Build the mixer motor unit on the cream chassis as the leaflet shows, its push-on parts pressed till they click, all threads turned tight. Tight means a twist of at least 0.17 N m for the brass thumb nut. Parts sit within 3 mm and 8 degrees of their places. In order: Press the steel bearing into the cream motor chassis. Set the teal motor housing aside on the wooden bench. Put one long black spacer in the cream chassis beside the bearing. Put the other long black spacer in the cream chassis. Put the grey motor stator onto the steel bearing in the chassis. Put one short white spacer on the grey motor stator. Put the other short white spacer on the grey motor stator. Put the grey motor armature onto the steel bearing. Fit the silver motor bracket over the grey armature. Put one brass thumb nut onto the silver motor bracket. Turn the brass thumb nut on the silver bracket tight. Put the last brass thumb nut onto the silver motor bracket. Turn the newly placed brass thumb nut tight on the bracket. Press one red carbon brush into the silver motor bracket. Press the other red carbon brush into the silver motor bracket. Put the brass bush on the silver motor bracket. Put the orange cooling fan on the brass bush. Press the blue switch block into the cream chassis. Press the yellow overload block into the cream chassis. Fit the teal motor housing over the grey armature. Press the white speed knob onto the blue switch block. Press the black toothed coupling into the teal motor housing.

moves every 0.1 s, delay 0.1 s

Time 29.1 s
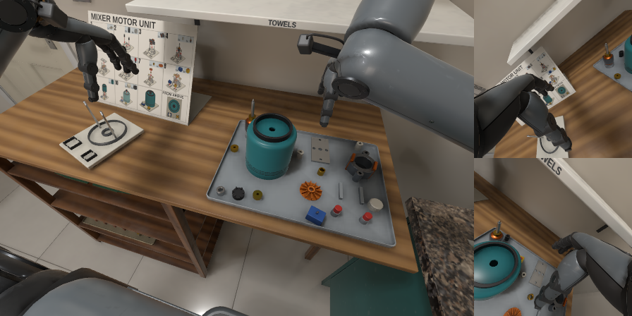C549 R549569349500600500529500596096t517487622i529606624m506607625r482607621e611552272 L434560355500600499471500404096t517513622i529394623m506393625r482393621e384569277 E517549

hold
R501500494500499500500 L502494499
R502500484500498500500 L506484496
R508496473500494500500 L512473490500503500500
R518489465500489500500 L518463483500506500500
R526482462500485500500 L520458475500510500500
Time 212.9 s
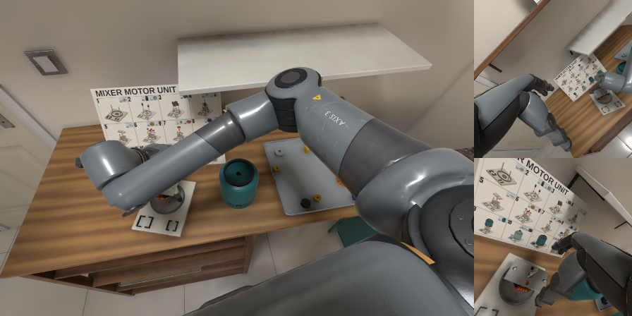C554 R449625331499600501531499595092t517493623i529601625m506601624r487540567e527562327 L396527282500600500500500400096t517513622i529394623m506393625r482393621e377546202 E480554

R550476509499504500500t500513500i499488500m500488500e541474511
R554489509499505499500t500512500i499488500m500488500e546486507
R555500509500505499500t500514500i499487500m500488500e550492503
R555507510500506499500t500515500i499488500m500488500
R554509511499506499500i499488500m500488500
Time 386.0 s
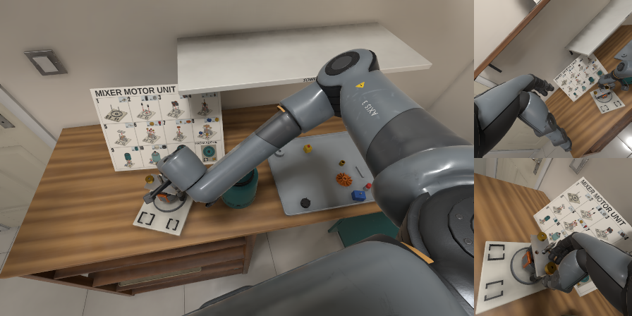C554 R453641329500600500439500579035t517521624i526573625m506573624r487540567e550557331 L396527283500600500500500400096t517513622i529394623m506393625r482393621e377546203 E480554

Re514538490
Re513537488
Re511534487
Re507523490
hold
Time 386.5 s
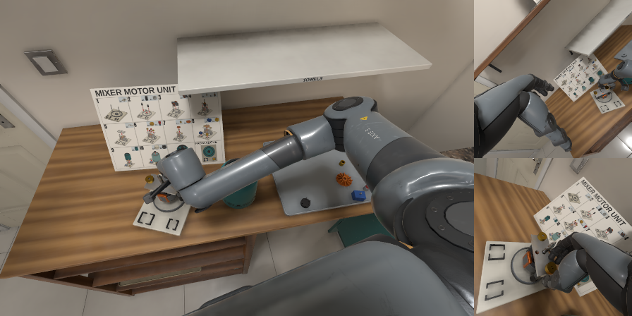C554 R454641329500600500439500579035t517521624i526573625m506573624r487540567e558575326 L396526283500600500500500400096t517513622i529394623m506393625r482393621e377546203 E480554

hold
hold
Rt500504500i500497500m500498500
Rt500506500i500495500m500495500
Ri500495500
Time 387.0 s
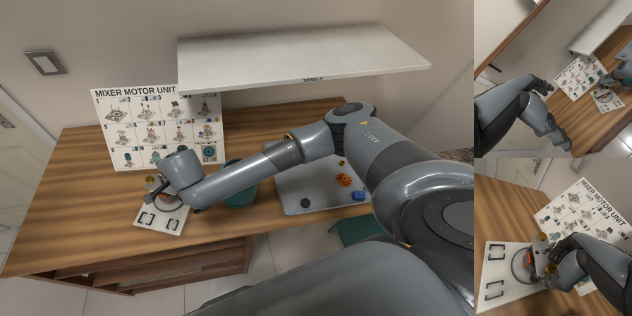C554 R454641329500600500439500579032t517523624i526571625m506572624r487540567e558578325 L396527283500600499500499400096t517513622i529394623m506393625r482393621e377546203 E480554

Rt500505500i499495500m500495500
Rt500504500i500495500m500495500
Rt500500499i500499500m500500501
Rt500504498i500498499m500499499r500500499
Rt501510497i500495498m500497498r500500497
Rt501512498m500495498
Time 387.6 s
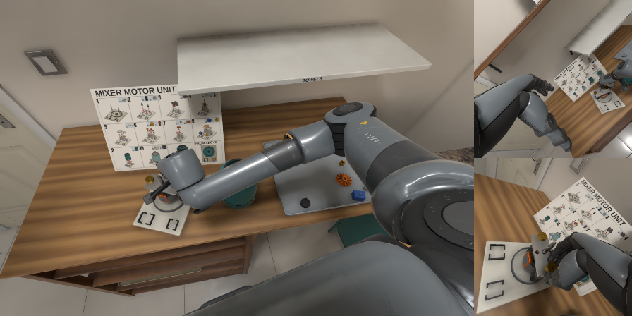C554 R454641329500600500439500579021t517528623i525565625m506566625r487540567e558578325 L396527283500600500500500400096t517513622i529394623m506393625r482393621e377546203 E480554

Rt500508498i500497499m500497499r500500497
R500500501t500508498i500496499r500500497
Rt501509497i500495499r500500497
Rt501510497m500498499r500500497
R500500501500504500500t501513497i500494499m500496499r500500497
